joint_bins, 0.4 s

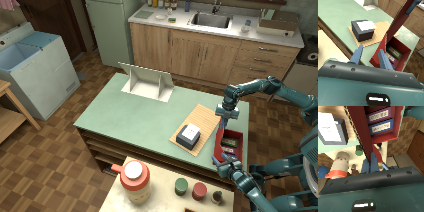R joints 106 9 -89 53 -64 89 -42, 561 9 1120, -3 34 -94, -100 2 4, 2. L joints 77 60 -76 101 -71 37 -27, 557 155 1047, 47 -74 -49, -83 -55 4, 45. Torso joints 388. Base. Camera 721 681 1945, 20 -65 -74, -96 -28 -1

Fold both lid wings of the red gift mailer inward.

128 128 128 129 128 128 128 0 106 102 157 89 188 170 41 141 128 128 128 128
